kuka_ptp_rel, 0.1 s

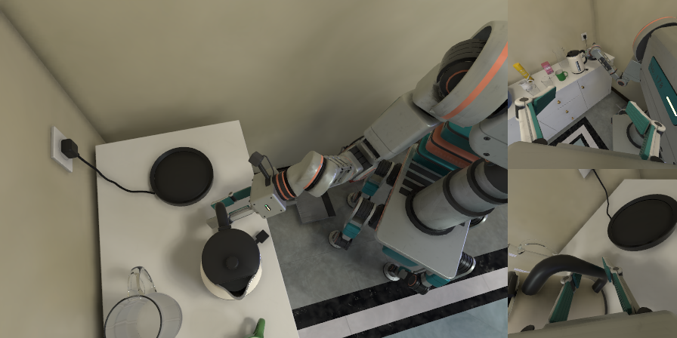R joints 15 9 25 124 17 -102 -99, 539 -619 901, 57 -60 -56, -82 -35 -46, 47. L joints 76 35 -12 141 -106 109 -29, 320 96 1237, 18 -83 -52, -96 -2 -29, 144. Torso joints 253. Camera 693 -473 1621, -39 -16 -91, -51 86 6

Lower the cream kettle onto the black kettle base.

R: PTP_REL {A1 0.98, A2 0.06, A3 0.18, A4 0.20, A5 0.57, A6 -1.36, A7 -0.09}
R: GRIP(43.3)
L: PTP_REL {A1 0.01, A2 -0.04, A3 -0.14, A4 -0.04, A5 -0.09, A6 -0.03, A7 -0.01}
